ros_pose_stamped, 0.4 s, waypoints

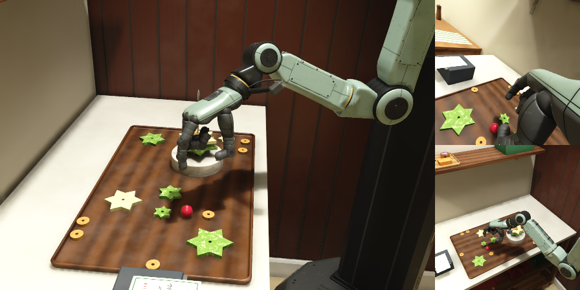R 548 -204 141, 26 16 -95, 90 -40 17, 37, tips 21 23 129, 27 106 150, 8 52 90, -14 48 79. Base. Camera 1125 385 624, -64 -61 -47, -70 71 4
pose: {position: {x: 0.5476, y: -0.2040, z: 0.1414}, orientation: {x: 0.824, y: 0.546, z: 0.152, w: 0.004}}
gripper: {position: 0.0372}
thumb: {thumb_x: 0.0214, thumb_y: 0.0229, thumb_z: 0.1290}
index: {index_x: 0.0274, index_y: 0.1060, index_z: 0.1496}
middle: {middle_x: 0.0082, middle_y: 0.0524, middle_z: 0.0898}
ring: {ring_x: -0.0136, ring_y: 0.0482, ring_z: 0.0794}
base: {forward: 0.0000, left: 0.0000, turn_left: 0.000}

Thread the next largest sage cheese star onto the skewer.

pose: {position: {x: 0.5956, y: -0.1193, z: 0.0435}, orientation: {x: 0.813, y: 0.557, z: 0.168, w: 0.017}}
gripper: {position: 0.0389}
thumb: {thumb_x: 0.0215, thumb_y: 0.0224, thumb_z: 0.1298}
index: {index_x: 0.0274, index_y: 0.1084, index_z: 0.1503}
middle: {middle_x: 0.0082, middle_y: 0.0524, middle_z: 0.0899}
ring: {ring_x: -0.0136, ring_y: 0.0482, ring_z: 0.0795}
